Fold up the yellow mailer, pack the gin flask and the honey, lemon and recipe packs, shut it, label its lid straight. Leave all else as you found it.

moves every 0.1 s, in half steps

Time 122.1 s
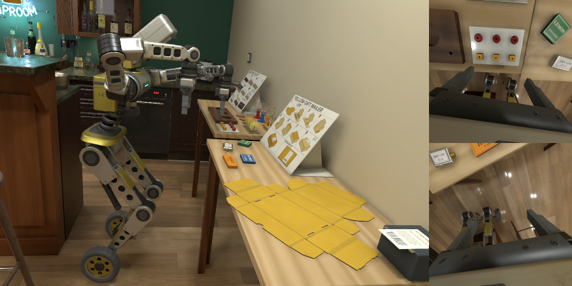C518 R478568549500600500497500400110e415515514 L518588647500600500497500400110e477545705

hold
R500496500 L500496500
R500488500e500488500 L500488500e500488500
R500474500e500474500 L500474500e500474500
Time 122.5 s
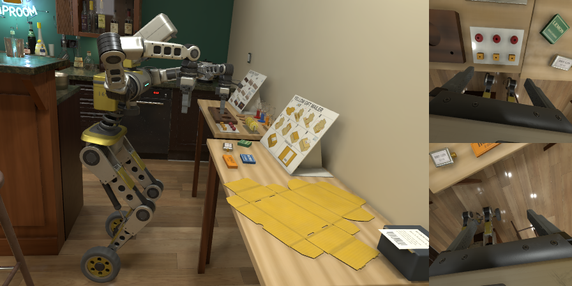C518 R478566549500600500497500400110e414515514 L518586648500600500497500400110e477544705

R500462500e500462500 L500462500e500462500
R500454500e500456500 L500454500e500456500
R500448500e499452502 L500448500e499452498
R500452500e501456502 L500452500e499454498
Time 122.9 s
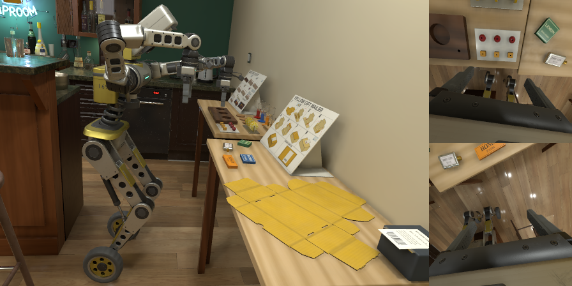C518 R478556549500600500497500400110e414505514 L518576648500600500497500400110e477535705

R500458500e500460500 L500458500e500458500
R500460500e500460500 L500460500e500460500
R500458500e500460500 L500458500e500460500
R500460500e500460500 L500460500e500462500
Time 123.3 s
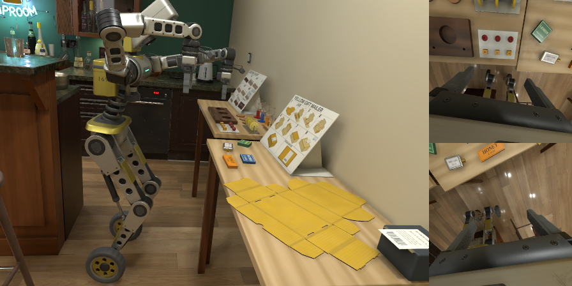C518 R478547549500600500497500400110e414497514 L518567648500600500497500400110e477525705

R500462500e500460500 L500462500e500462500
R500462500e500460500 L500462500e500460500
R500460500e500460500 L500460500e500460500
R500462500e500460500 L500462500e500460500
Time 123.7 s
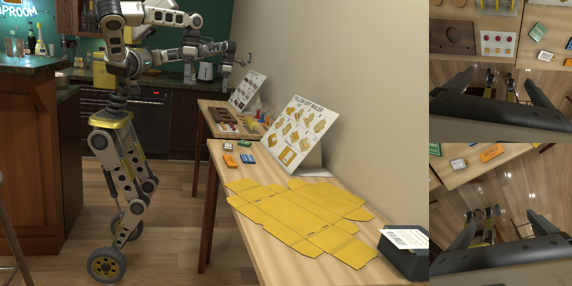C518 R478539549500600500497500400110e414488514 L518558648500600500497500400110e477517705

R500462500e500460500 L500462500e500462500
R500460500e500460500 L500460500e500460500
R500460500e500460500 L500460500e500460500
R500464500e501462498 L500466500e500462500
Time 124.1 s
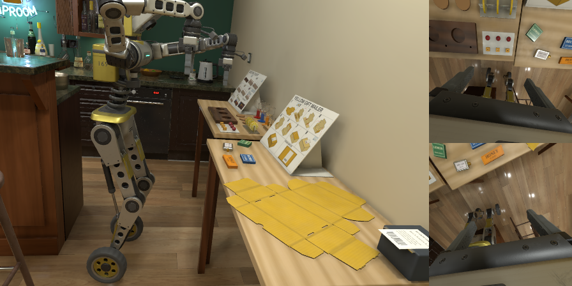C518 R478530549500600500497500400110e414479514 L518550648500600500497500400110e477508705

R500476500e501466496 L500476500e501468502
R500490500 L500488500
R500498500
L500500500
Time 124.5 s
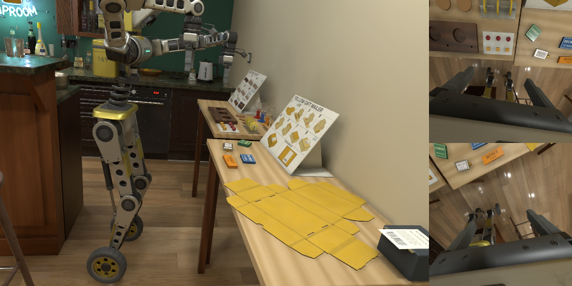C518 R478528549500600500497500400110e415475514 L518548648500600500497500400110e477504706

hold
hold
hold
B500500497
B500500490
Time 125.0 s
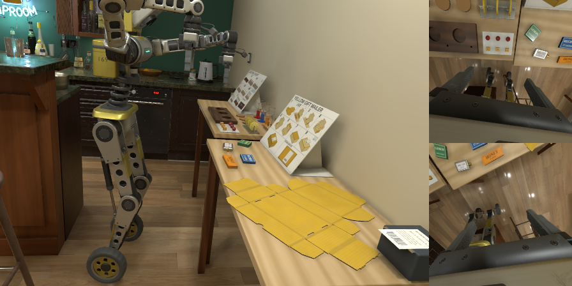C518 R477528549500600500497500400110e414475514 L518548647500600500497500400110e477504705

B500500482
B500500473
R499500498 L499500498 B500500465
B500500458
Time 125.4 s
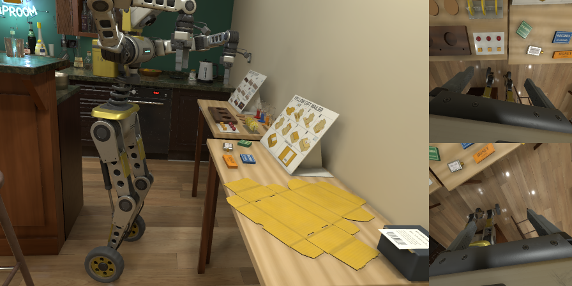C518 R470528541500600500488500401110e405475513 L519548636500600500488500401110e483504699

B500500451
R498500499 B500500444
L499500498 B500500438
B500500433
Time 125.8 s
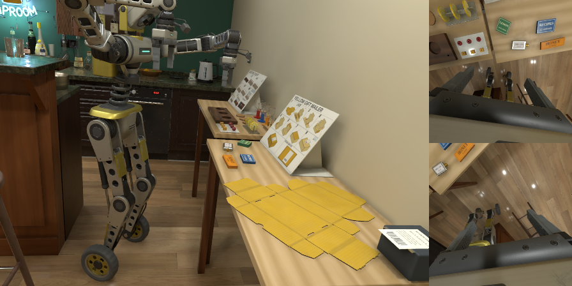C518 R453528529500600500471500404110e386475512 L519548613500600500471500404110e493504683

B500500428
B500500424
B500500421
B500500419
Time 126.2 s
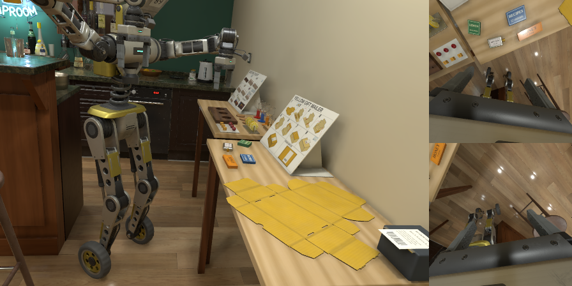C518 R432528519500600500452500412110e360475517 L513548589500600500453500412110e502504659

B500500417
B500500416
B500500417
B500500418
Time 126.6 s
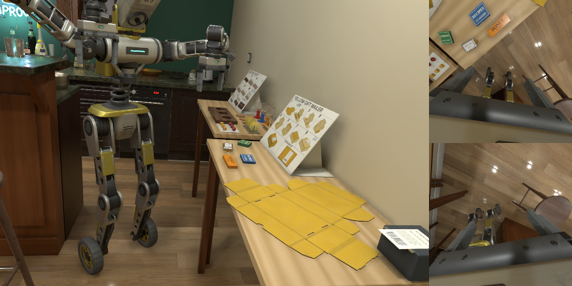C518 R404528513500600500432500427110e333475528 L499548560500600500432500427110e506504631

B500500420
B500500423
B500500427
B500500431
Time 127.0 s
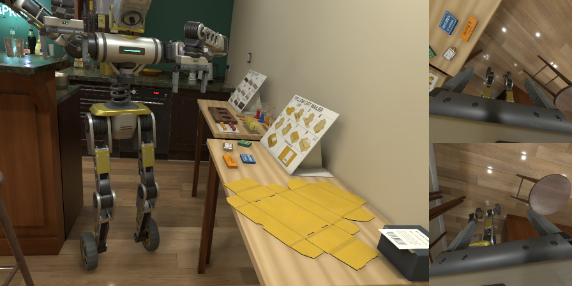C518 R373528514500600500416500447110e311475545 L478548535500600500416500446110e504504605

B500500436
B500500442
B500500449
B500500456
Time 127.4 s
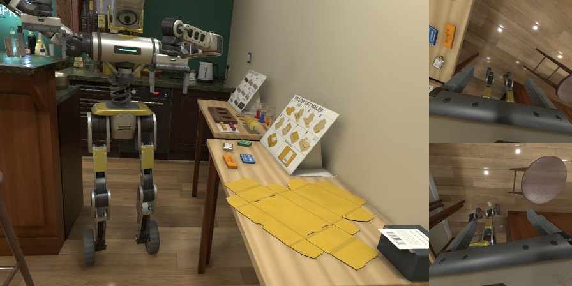C518 R354528519500600500408500461110e298475561 L461548522500600500408500461110e498504585

L502500499 B500500463
R502500499 B500500470
B500500479
L502500501 B500500487
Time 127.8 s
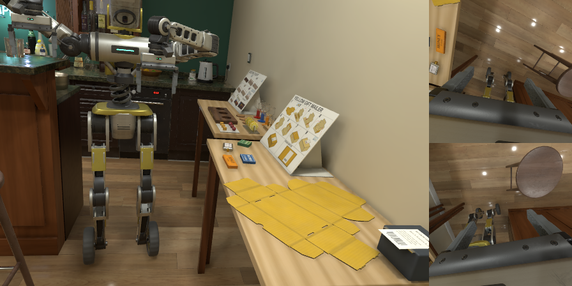C518 R346528522500600500405500469110e292475570 L452548517500600500405500469110e493504576

R502500499
B504500499
B511500501
R501500498 B519500500
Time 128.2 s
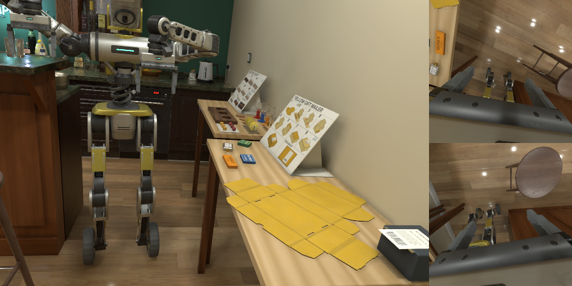C518 R346528520500600500405500469110e292475569 L453548514500600500405500469110e494504573

B525500500
B532500500
B539500500
B545500499
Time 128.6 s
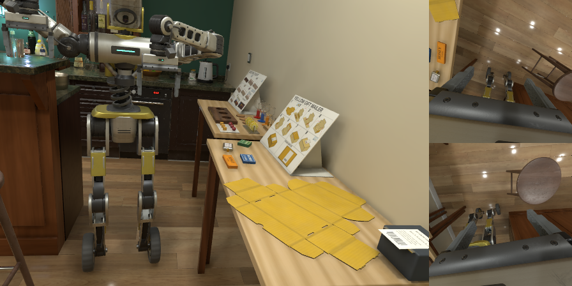C518 R351528506500600500405500469110e296475556 L457548500500600500405500469110e498504561

B550500499
B555500500
B560500500
B563500500
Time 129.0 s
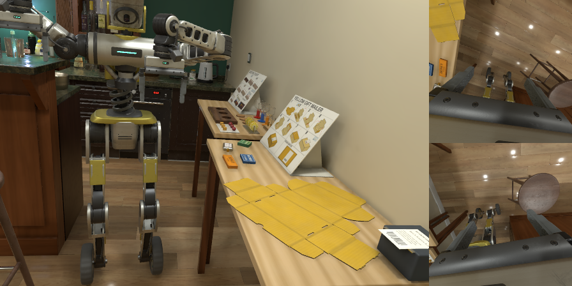C518 R358528483500600500405500470110e304475534 L465548477500600500405500469110e505504538

B567500499
B569500499
B571500500
B572500500
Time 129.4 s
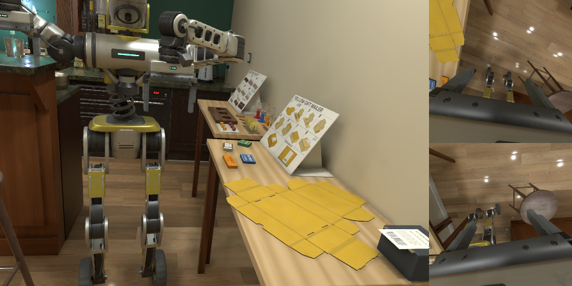C518 R367528454500600500405500470110e313475506 L474548448500600500405500470110e514504510

B573500500
B573500500
B571500500
B569500499
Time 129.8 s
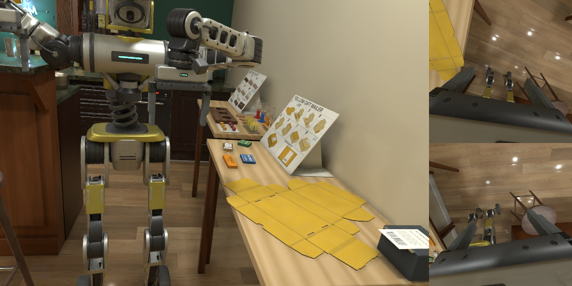C518 R377528424500600500405500470110e322475476 L483548418500600500405500470110e523504480

B567500499
B564500500
B560500500
B556500500
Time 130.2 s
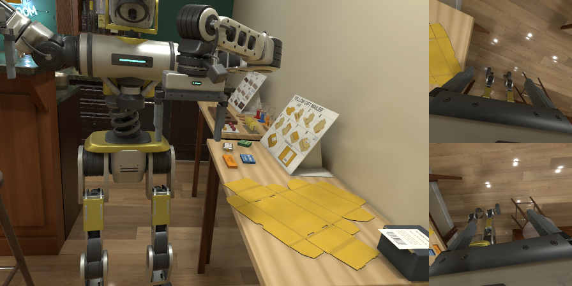C518 R384528401500600500405500470110e330475450 L491548395500600500405500470110e532504453

B551500499
B545500500
B539500500
B532500500
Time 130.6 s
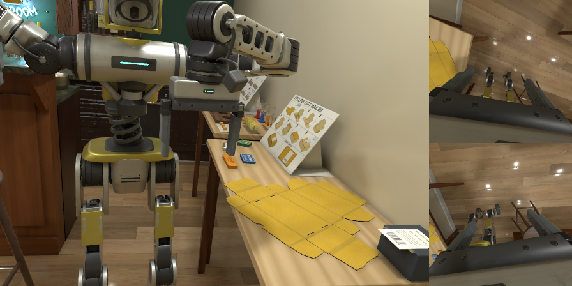C518 R391528380500600500405500470110e337475430 L497548374500600500405500470110e538504434

B526500499
B519500500
B512500500
hold
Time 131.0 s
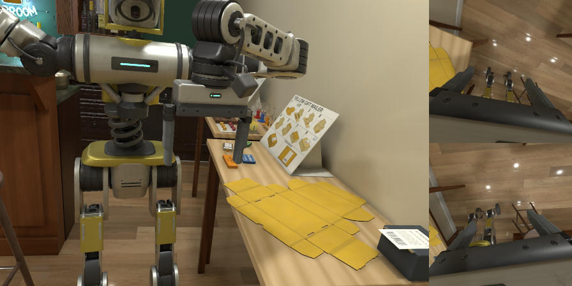C518 R393528373500600500405500470110e339475422 L499548367500600500405500470110e540504426

B501500504
B500500511
B500500520
B500500527
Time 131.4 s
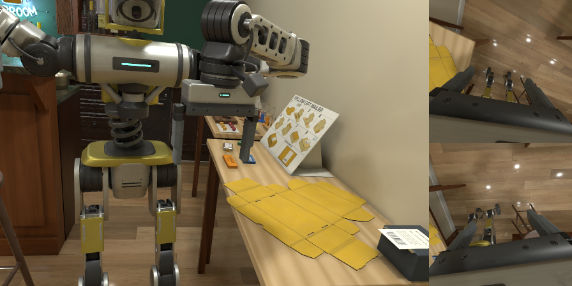C518 R397528372500600500406500466110e341475419 L504548370500600500406500466110e542504429

R502500499 L502500501 B500500535
B500500542
B500500549
B500500556
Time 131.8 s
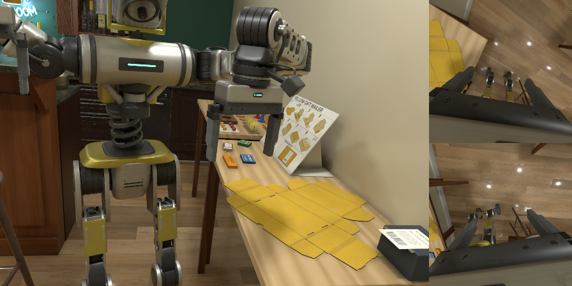C518 R412528367500600500411500454110e349475407 L518548379500600500411500454110e548504442

B500500562
L502500501 B500500567
R502500499 B500500571
B500500575
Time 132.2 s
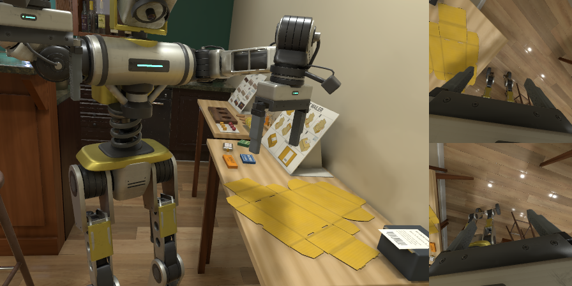C518 R432528364500600500421500439110e366475391 L535548395500600500421500439110e553504464

B500500579
B500500581
B500500583
B500500584
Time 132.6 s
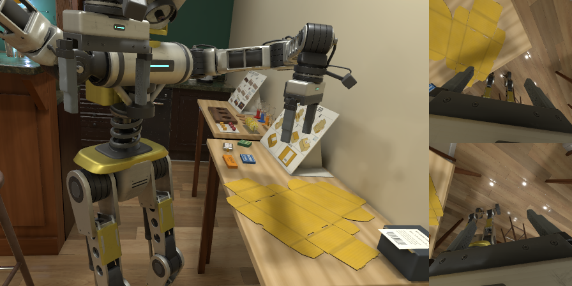C518 R465528366500600500440500420110e389475375 L554548424500600500440500420110e554504491

B500500584
B500500583
B500500581
B500500579
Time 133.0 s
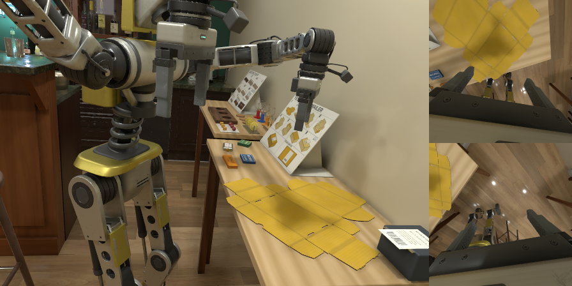C518 R492528375500600500462500408110e417475366 L565548453500600500462500407110e548504519

B500500577
B500500573
B500500568
B500500563
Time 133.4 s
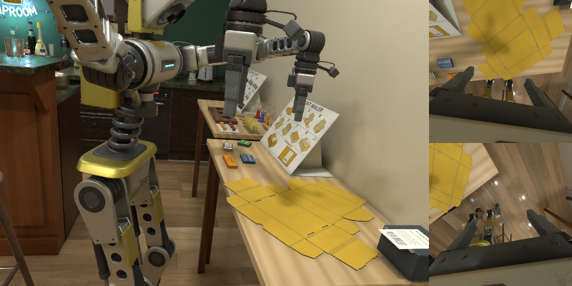C518 R513528389500600500483500402110e443475363 L568548480500600500483500402110e536504542

B500500558
B500500551
L499500498 B500500544
R498500499 B500500537
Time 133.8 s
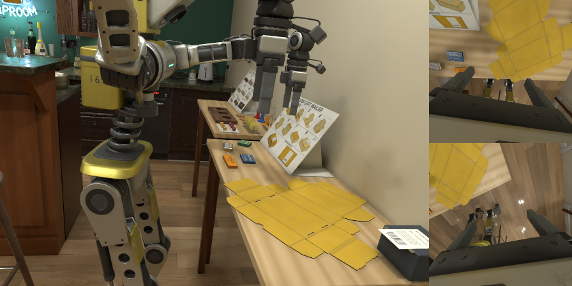C518 R525528399500600500496500400110e461475365 L566548497500600500496500400110e525504556

B500500530
B500500522
B500500514
R499500498 L499500498 B500500506
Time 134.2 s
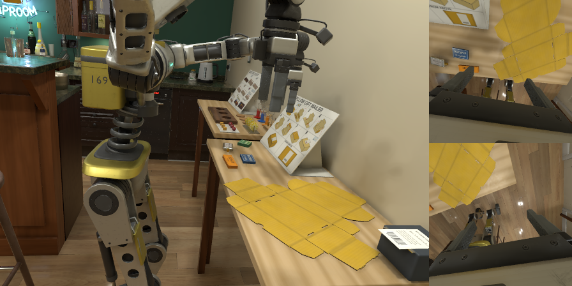C518 R530528405500600500503500400110e469475367 L565548506500600500503500400110e520504561

hold
hold
hold
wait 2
R501500502504502499500
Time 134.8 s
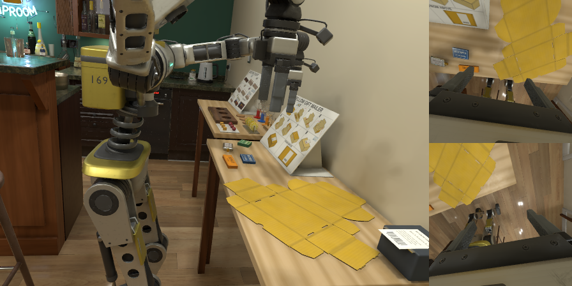C518 R530528405500600500503500400110e469475366 L565548506500600500503500400110e520504561

R502502508508508498500
R503504512514514496500e492506494
R505504517522520496500e485508491
R509502525530528496500e482512488
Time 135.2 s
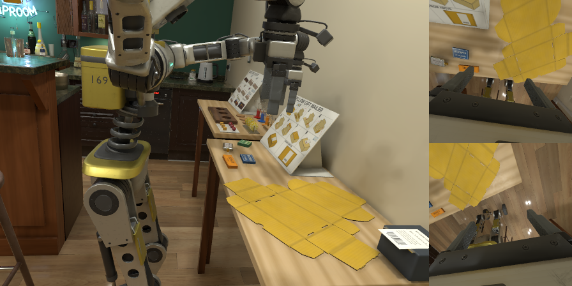C518 R530528407502600508496508400110e467476365 L565548506500600500503500400110e520504561

R512500530536534495500e481518484
R517496533542540495500e478522481
R520490538549546497500e478528479
R527482540556552502500e475532478
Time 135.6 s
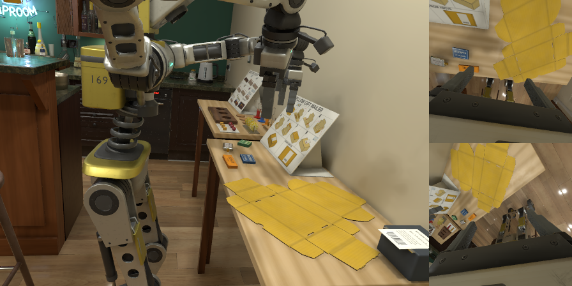C518 R533528414511593534471536411110e463481361 L565548506500600500503500400110e520504561

R534474541565556503500e475538478
R539462537572560508500e475542476
R545452529578564514500e479548477
R551444520584564521500e484552477
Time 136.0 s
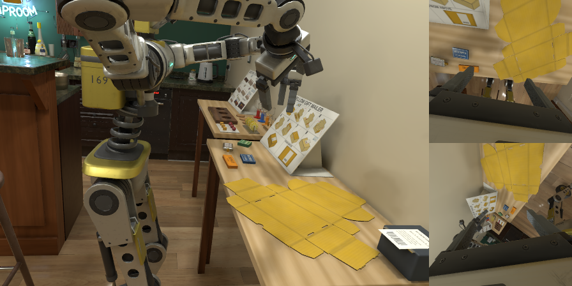C518 R541521422530569566438567459110e458489356 L565548506500600500503500400110e520504561

R558440507593564529500e486554479
R562440494598564536500e492562479
R567446480604560543500e499564482
R570456467608556548500e504566484
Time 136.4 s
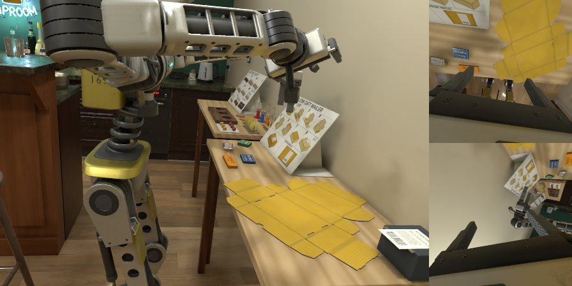C518 R555507422559520579423542547110e456502352 L565548506500600500503500400110e520504561

R571474456612554555500e510560489
R570496452613548559500e519560493
R568522453612544563500e528558495
R566548462609540568500e535558499
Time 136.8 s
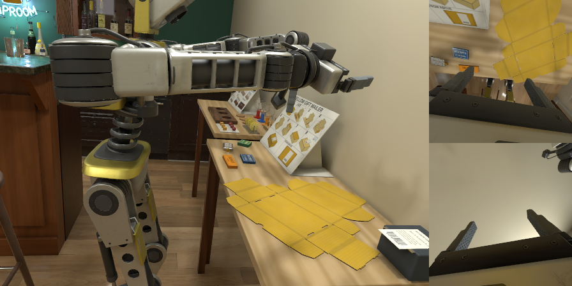C518 R570506412583493556447455572110e460515350 L565548506500600500503500400110e520504561

R558576476606536573500e542556501
R547594492602536574500e547550506
R534612510595534578500e550538510
R520624528587534578500e555532514
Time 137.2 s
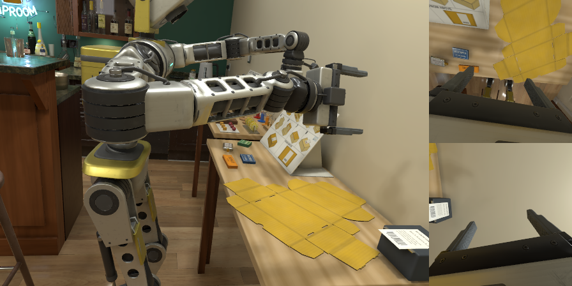C518 R581525410594511531504402520110e470525352 L565548506500600500503500400110e520504561

R504632540577534581500e561526519
R491632546565536582500e566518524
R491626536554542581500e569514527
R501612518544548579500e578508535
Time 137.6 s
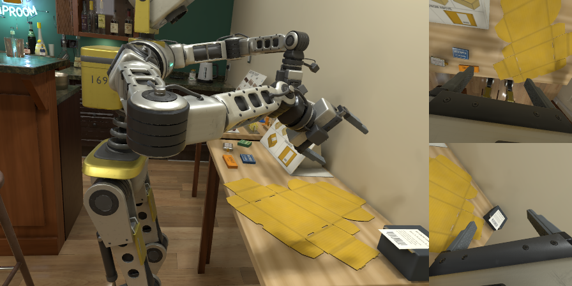C518 R581553418583552521556425463110e483530357 L565548506500600500503500400110e520504561

R507596511535550578500e582504543
R501576512525548572500e578494546
R488558518517544566500e570488546
R478538520511540559500e564482547
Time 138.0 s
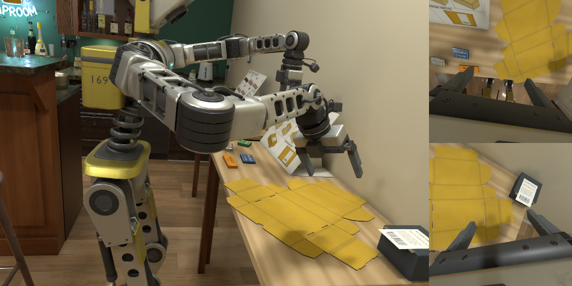C518 R580571421551585512564471429110e500529366 L565548506500600500503500400110e520504561

R473524522506536554500e558476547
R472510520500532548500e549474543
R472500518498526540500e539474537
R475494517497522534500e534476536
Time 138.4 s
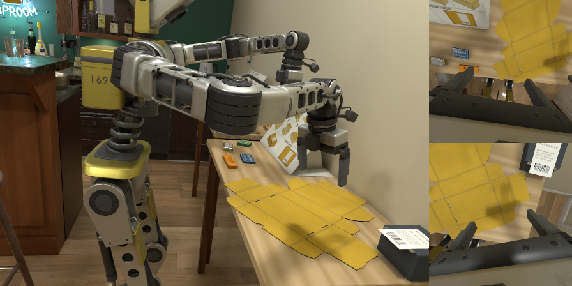C518 R575574426520598505551494414110e510524375 L565548506500600500503500400110e520504561

R479490514495520528500e527476530
R482488511495516522500e521484525
R486490508496510518500e515486519
R491494504497506511500
